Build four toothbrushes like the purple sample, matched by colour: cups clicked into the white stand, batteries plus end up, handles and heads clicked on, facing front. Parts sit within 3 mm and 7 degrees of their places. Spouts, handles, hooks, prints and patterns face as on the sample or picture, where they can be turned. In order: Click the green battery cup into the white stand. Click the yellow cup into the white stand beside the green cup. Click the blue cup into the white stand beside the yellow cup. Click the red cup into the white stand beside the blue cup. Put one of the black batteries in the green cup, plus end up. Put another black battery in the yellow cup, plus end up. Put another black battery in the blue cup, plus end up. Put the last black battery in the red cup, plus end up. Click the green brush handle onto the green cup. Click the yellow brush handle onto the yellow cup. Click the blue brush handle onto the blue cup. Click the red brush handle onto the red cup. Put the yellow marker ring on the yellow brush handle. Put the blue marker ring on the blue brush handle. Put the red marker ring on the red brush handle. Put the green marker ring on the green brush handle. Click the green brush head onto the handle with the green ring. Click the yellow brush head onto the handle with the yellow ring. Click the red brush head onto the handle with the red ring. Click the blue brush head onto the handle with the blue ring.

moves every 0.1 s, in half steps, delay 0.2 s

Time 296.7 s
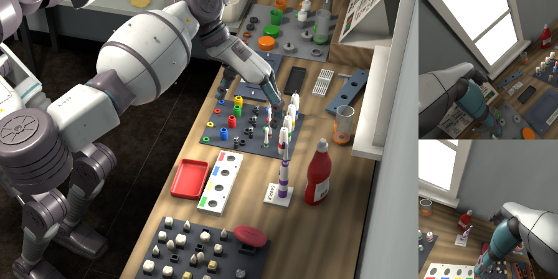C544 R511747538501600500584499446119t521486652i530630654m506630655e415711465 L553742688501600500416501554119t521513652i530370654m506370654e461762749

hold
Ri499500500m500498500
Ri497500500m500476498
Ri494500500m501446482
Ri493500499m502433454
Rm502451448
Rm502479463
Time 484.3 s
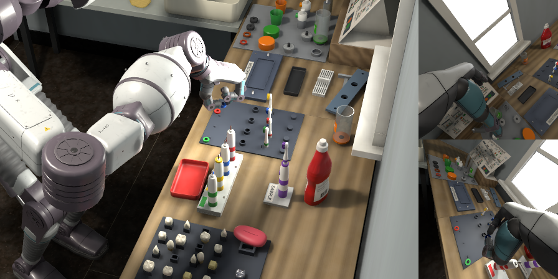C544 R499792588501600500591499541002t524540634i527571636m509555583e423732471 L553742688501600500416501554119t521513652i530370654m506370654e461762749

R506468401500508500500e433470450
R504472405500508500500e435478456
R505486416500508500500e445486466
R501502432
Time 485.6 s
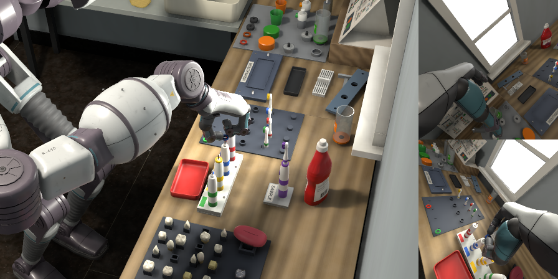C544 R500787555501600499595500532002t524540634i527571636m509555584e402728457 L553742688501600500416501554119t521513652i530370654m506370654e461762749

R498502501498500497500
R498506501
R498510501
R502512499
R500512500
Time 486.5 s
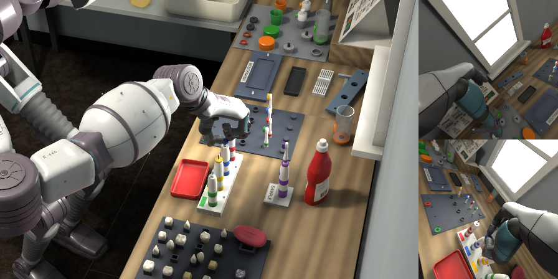C544 R500791555502600498595499532002t524540634i527571636m509555584e402730457 L553742688501600500416501554119t521513652i530370654m506370654e461762749

R500512500
R500510500
R500508500
hold
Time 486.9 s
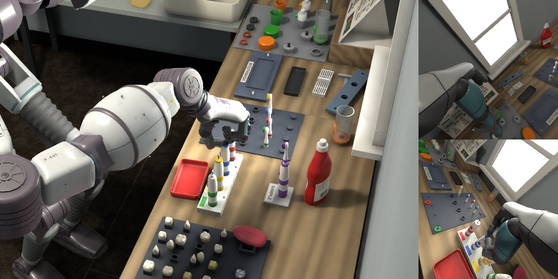C544 R500793555502600498595499532002t524540634i527571636m509555584e402732457 L553742688501600500416501554119t521513652i530370654m506370654e461762749

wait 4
Rt500502499i500499499
Rt500499500i500499500
Ri500501500
hold
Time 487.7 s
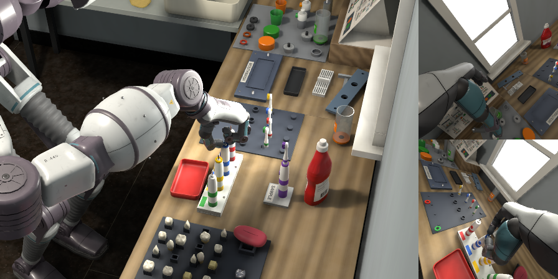C544 R500793555502600498595499532002t524540634i527571636m509555584e402732457 L553742688501600500416501554119t521513652i530370654m506370654e461762749

Rt500498500i500504500m500500501
Rt500495500i499507500m500500505
Rt500492501i499510500m500499506
Rt500495500m500500506
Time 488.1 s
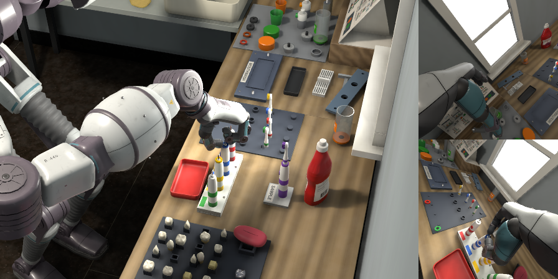C544 R500793555502600498595499532006t524538634i527575636m509555586e402732457 L553742688501600500416501554119t521513652i530370654m506370654e461762749

Rt500499499
Rm500500502
hold
R500496500
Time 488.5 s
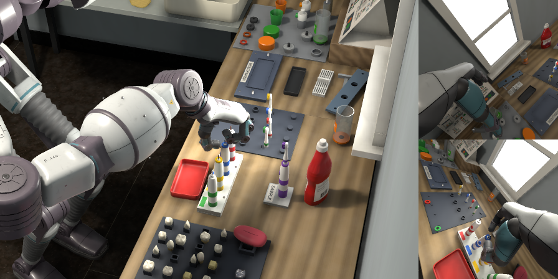C544 R500793555502600498595499532014t524534633i526582636m509554592e402732457 L553742688501600500416501554119t521513652i530370654m506370654e461762749

R500486500e503484500
R500472500
R500458513
R497448532
R496462561500498500500
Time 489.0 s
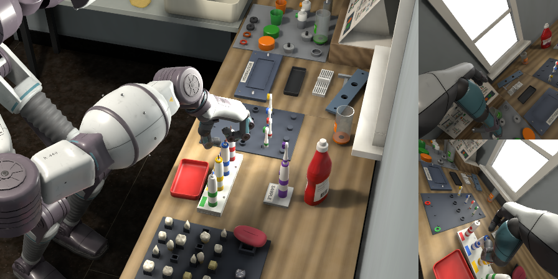C544 R500788556502600498595499532013t524534633i526582636m509554592e403729457 L553742687501600500416501554119t521513652i530370654m506370654e461762749

R494496585e560500537
R493528600501496502500e570518547
R492544603e571530552
R490552600501496502500e569540556
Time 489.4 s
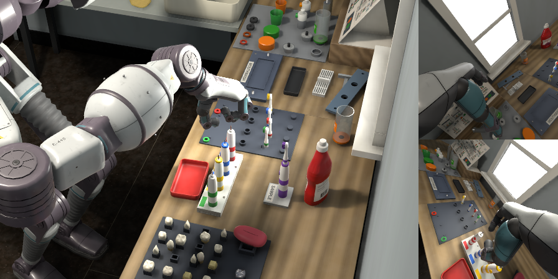C544 R499786572502600498594499534013t524534633i526582636m509554592e414728464 L553742688501600500416501554119t521513652i530370654m506370654e461762749

R490552600e567544560
R492552599e564546562
R492552599500496500500e560546567
R492552596e556548568
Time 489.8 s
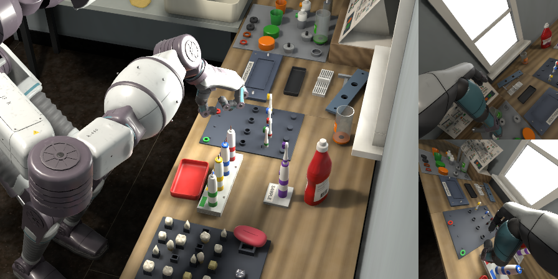C544 R497795590501600499594500535013t524534633i526582636m509554592e428737476 L553742687501600500416500554119t521513652i530370654m506370654e461762749

R492554593503496500500e549548568
R492558583e540550563
R494556565e527546552
R496552541
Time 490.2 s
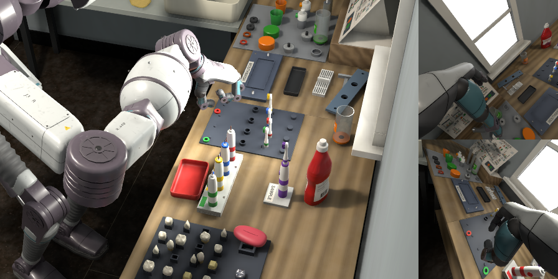C544 R495807610500600499593500538013t524534633i526582636m509554592e439746490 L553742688501600500416500554119t521513652i530370654m506370654e461762749

R497540520500498500500
R499528506
hold
R500502500502500499500
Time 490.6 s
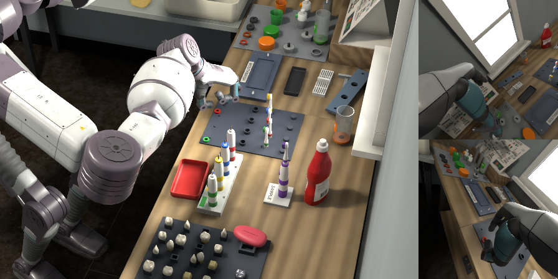C544 R495816617500600499592501538013t524534633i526582636m509554592e440753495 L553742688501600500416501554119t521513652i530370654m506370654e461762749

hold
hold
hold
R500502500
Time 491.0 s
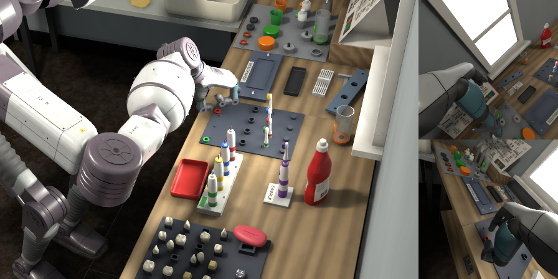C544 R495817617500600500592500539013t524534633i526582636m509554592e440753495 L553742688501600500416501554119t521513652i530370654m506370654e461762749

R499506498
R499508498
R500510500
R500510500
R500512500
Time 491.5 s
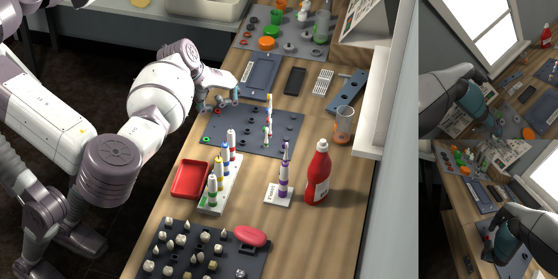C544 R495818617500600500592500539013t524534633i526582636m509554592e440754495 L553742688501600500416501554119t521513652i530370654m506370654e461762749

R500510500
R500510500
R500508500
R500500500
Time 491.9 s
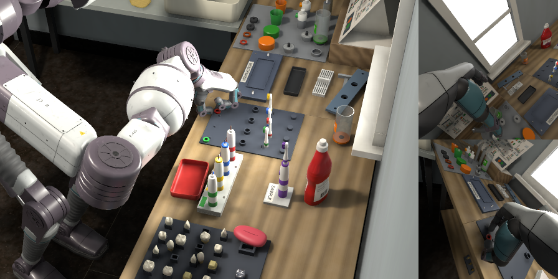C544 R495820617500600500592500539013t524534633i526582635m509554592e439756495 L553742688501600500416501554119t521513652i530370654m506370654e461762749

hold
Ri499500500
hold
hold
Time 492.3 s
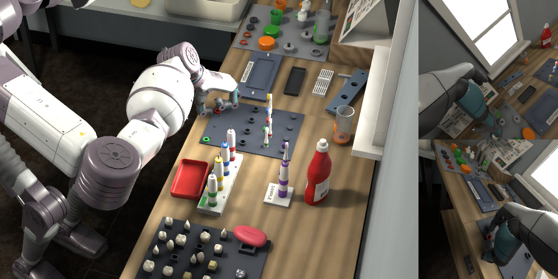C544 R495821617500600500592500539013t524534633i526582635m509554592e439756495 L553742688501600500416501554119t521513652i530370654m506370654e461762749

hold
Rt500501500i500498500
Rt500505500i501495500
hold
Ri501495500
Ri500495500
Rt500501500i500495500
Rt500502500i501495500
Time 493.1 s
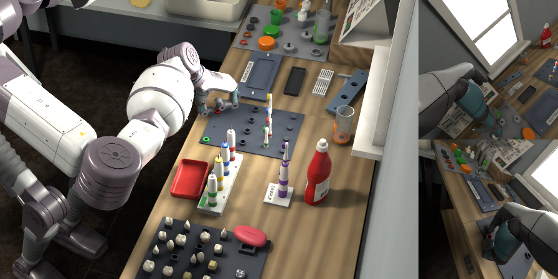C544 R495821617500600500592500539006t524539633i527576635m509554592e439756495 L553742688501600500416501554119t521513652i530370654m506370654e461762749

Rt500503500i501495500
Rt500504500i501495500
Rt500501499i500499499
Rt500503498i500497498m500500497
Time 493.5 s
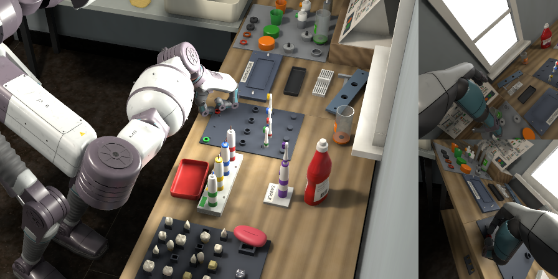C544 R495820617500600500592500539002t524540634i527571636m509554592e439756495 L553742688501600500416501554119t521513652i530370654m506370654e461762749

Rm500499496
Rt501505498i501495498
R500502500m500500496
hold
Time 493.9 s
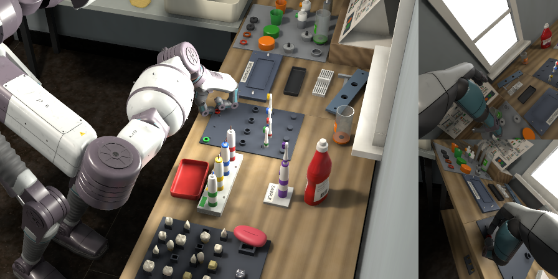C544 R495820617500600500592500539002t524540633i527571636m509554589e439756495 L553742688501600500416501554119t521513652i530370654m506370654e461762749

Rt500505499m500500496
Rm500500496
hold
hold
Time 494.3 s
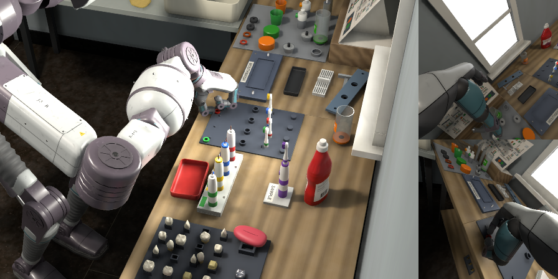C544 R495820617500600500592500539002t524540633i527571636m509554584e439756495 L553742688501600500416501554119t521513652i530370654m506370654e461762749

R502488499m500501498
R501472494500502500500
R503448478502508499500
R508436457500512500500e490460467
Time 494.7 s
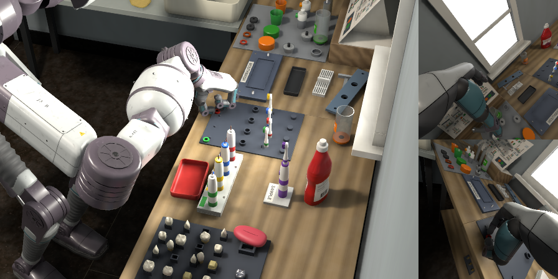C544 R495818617500600500592500538002t524540634i527571636m509555582e439755495 L553742688501600500416501554119t521513652i530370654m506370654e461762749

R512432436500514500500e482450456
R515434424500514500500e472448446
R515438414498516501500
R516440411498516501500
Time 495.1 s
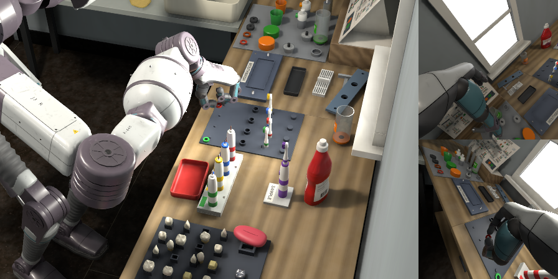C544 R497804605501600500596499529002t524540634i527571636m509555581e435746486 L553742688501600500416501554119t521513652i530370654m506370654e461762749

R516442411498516501500
R518442411498516501500e460458453
R517444412498516501500e460452453
R516450415500516500500e458458457
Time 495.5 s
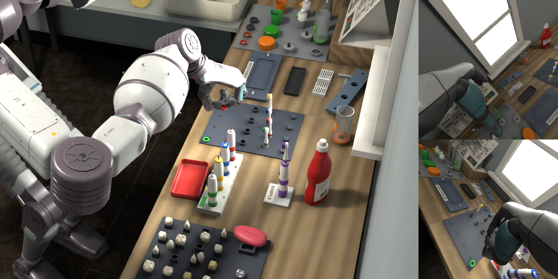C544 R500792587500600500598500518002t524540634i527571636m509555581e427738475 L553742688501600500416501554119t521513652i530370654m506370654e461762749

R514468422500514500500
R512486436497510500500
R507508460497506500500
R504518482500504500500
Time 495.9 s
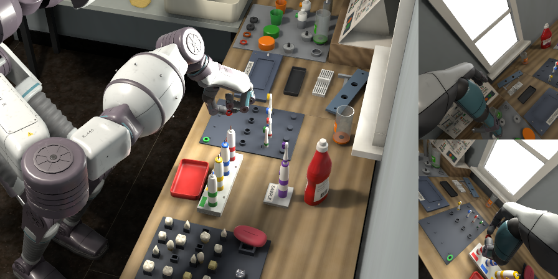C544 R503785571500600500600500509002t524540634i527571636m509555581e418732467 L553742687501600500416501554119t521513652i530370654m506370654e461762749

R500518497
R500508500
hold
hold
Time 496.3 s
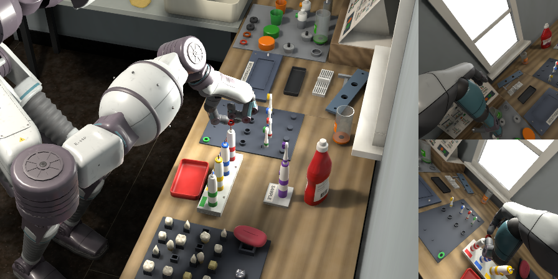C544 R503788568500600500600500507002t524540634i527571636m509555581e417734467 L553742688501600500416501554119t521513652i530370654m506370654e461762749

hold
R500502500498500501500
R500504500
R500506500498500501500
R500510500
R500512500
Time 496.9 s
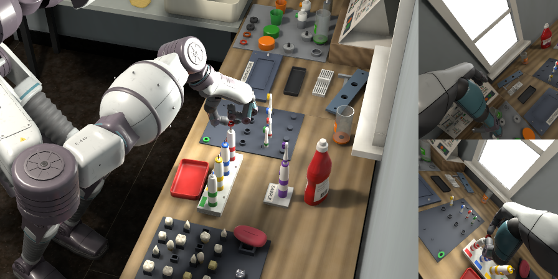C544 R503788568500600499600500507002t524540634i527571636m509555581e417734467 L553742688501600500416501554119t521513652i530370654m506370654e461762749

R500512500
R500510500t501505498i500496498
R500510500
R500512500
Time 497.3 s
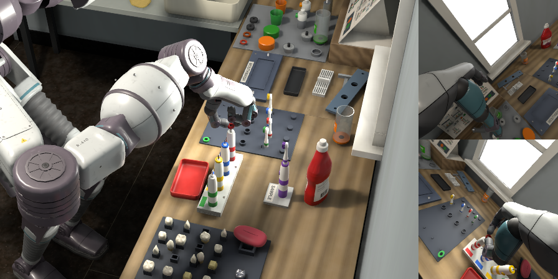C544 R503790568500600498600501507002t524540634i527571636m509555581e417736467 L553742688501600500416501554119t521513652i530370654m506370654e461762749

R500512500e501500502
R500512500t501504498
R500510500t501503498i501497498m500500501
R500508500m500500502
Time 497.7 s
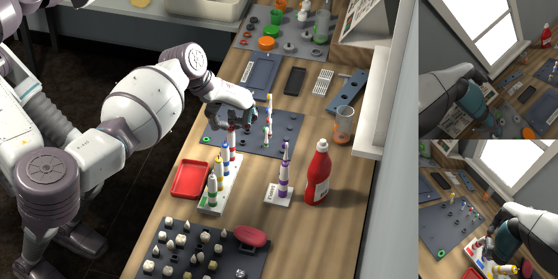C544 R503793568500600498600501507002t525540634i527571636m509555581e417736467 L553742688501600500416501554119t521513652i530370654m506370654e461762749

Rm500500503
Rt500503499i500497499
hold
hold
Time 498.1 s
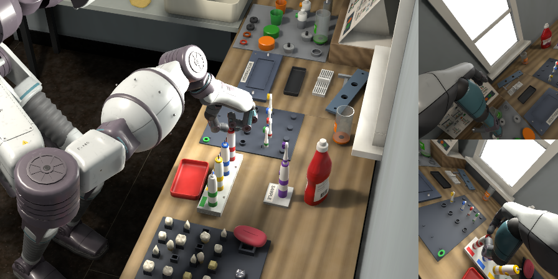C544 R503794568500600498600501507002t525540633i527571636m509555584e417737467 L553742688501600500416501554119t521513652i530370654m506370654e461762749

hold
Rt500502499i500499499
Rt501500500i500500499
Rt500499500i500501500
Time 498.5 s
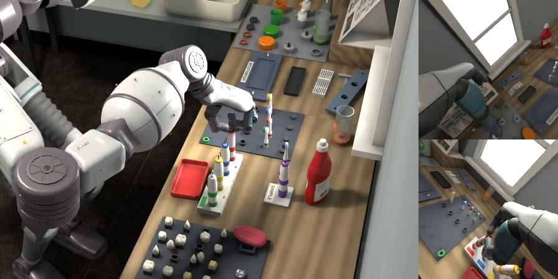C544 R503794568500600499600501507002t525540633i527571636m509555584e417737467 L553742688501600500416501554119t521513652i530370654m506370654e461762749

hold
Rt500498500i500502500
Rt499496500i499506500m500500504
Rt499493500i499509499m500499506
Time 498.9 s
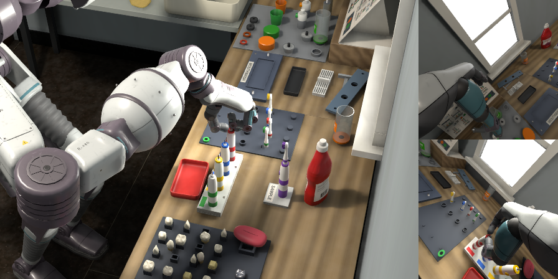C544 R503794568500600498600501507004t525539633i527572636m509555584e417737467 L553742688501600500416501554119t521513652i530370654m506370654e461762749

Ri499508500m500500506
Rt500497500m500500504
Rt500501500m500500503
Ri500501500
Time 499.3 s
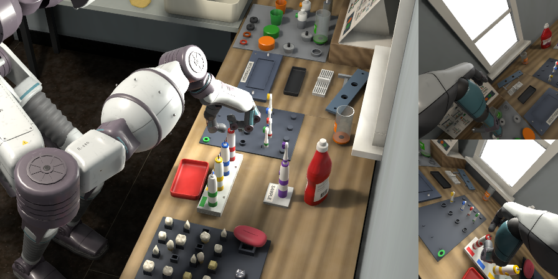C544 R503794568500600498600501507014t524534633i526582636m509554592e417737467 L553742688501600500416501554119t521513652i530370654m506370654e461762749

R500496500
R500486500
R500472500
R490470513
R472484533501498502500e514490509
